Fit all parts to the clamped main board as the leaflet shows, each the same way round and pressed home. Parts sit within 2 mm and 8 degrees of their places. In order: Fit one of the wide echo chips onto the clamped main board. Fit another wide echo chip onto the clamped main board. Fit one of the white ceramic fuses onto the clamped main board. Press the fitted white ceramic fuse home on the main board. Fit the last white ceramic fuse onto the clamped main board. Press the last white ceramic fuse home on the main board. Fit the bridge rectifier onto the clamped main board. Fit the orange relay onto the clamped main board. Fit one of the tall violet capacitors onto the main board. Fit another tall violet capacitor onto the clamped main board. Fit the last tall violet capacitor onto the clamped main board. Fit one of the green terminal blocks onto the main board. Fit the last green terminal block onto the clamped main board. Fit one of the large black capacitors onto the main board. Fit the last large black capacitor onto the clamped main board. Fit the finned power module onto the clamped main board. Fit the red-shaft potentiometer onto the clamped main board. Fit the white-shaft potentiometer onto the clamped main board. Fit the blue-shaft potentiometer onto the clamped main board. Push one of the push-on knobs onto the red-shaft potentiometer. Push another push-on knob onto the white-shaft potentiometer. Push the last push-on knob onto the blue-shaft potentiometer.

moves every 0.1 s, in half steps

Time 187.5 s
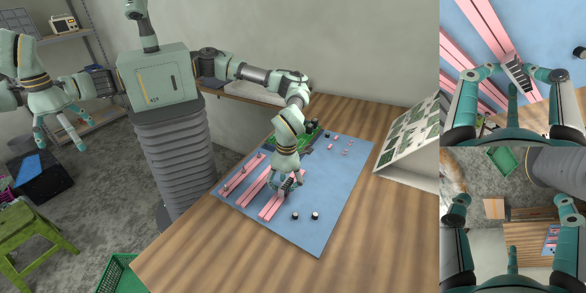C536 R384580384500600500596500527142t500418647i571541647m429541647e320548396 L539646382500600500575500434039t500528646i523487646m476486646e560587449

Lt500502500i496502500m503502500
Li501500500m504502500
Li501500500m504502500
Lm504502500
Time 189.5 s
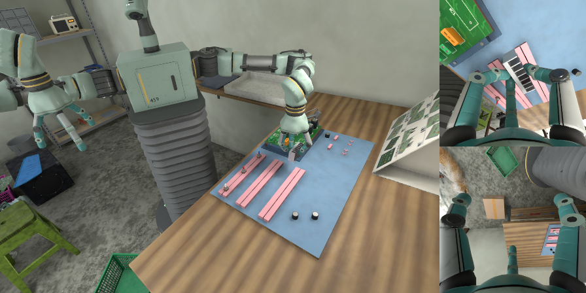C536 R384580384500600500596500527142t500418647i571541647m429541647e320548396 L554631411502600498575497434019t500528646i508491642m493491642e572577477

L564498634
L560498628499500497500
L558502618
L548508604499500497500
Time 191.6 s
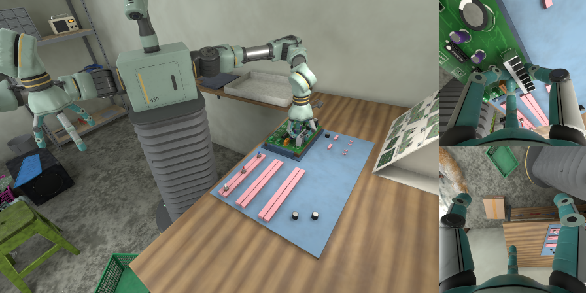C536 R384580384500600500596500527142t500418647i571541647m429541647e320548396 L569639441504600496575494434018t500529646i508492642m493492642e572570512

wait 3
L497496501
hold
hold
L495500502498498495500
L494504504496498490500t500482493i497510496m504513494
L493506506
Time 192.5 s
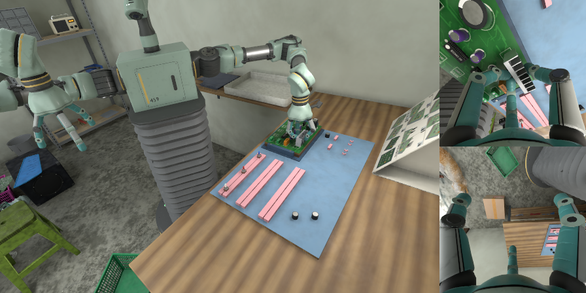C536 R384580384500600500596500527142t500418647i571541647m429541647e320548396 L568640440507600495575492435018t500529646i508492642m493492642e572570513

L496506505
L497506503
L497508501
L497506501
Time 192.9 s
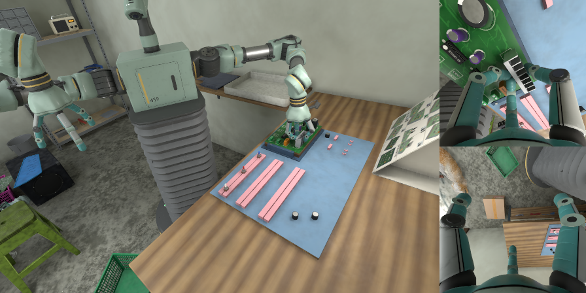C536 R384580384500600500596500527142t500418647i571541647m429541647e320548396 L568641441509599494575490435018t500529646i508492642m493492642e571570513

hold
hold
hold
L499502502
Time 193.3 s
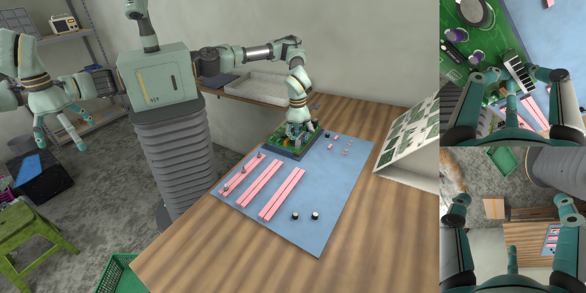C536 R384580384500600500596500527142t500418647i571541647m429541647e320548396 L568642441509599495575490435018t500529646i508492642m493492642e571570513

L499508502i498510497m503513495
L499514502
L499518502
hold
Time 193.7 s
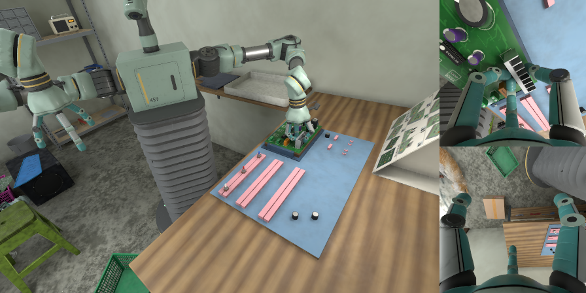C536 R383580384500600500596500527142t500418647i571541647m429541647e320548396 L568643441509599494576489435018t500529646i508492642m493492642e572570513

hold
hold
L499508502t500486495i499507498m504506498
L499504502t500495498i500503499m501503499
L499500502t500501500i501500500m499500500
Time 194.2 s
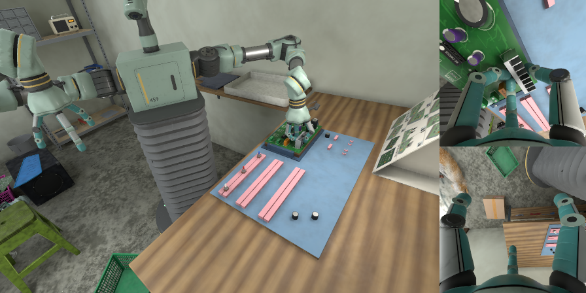C536 R383580384500600500596500527142t500418647i571541647m429541647e320548396 L568643441509599494576489435019t500530646i508492642m493492642e571570513

L499496502t500502500i502499500m498499500
Lt500503500i503498500m496499500
L497492501t500504500i504498501m495498501
L497484501t500508500i518493503m482492503
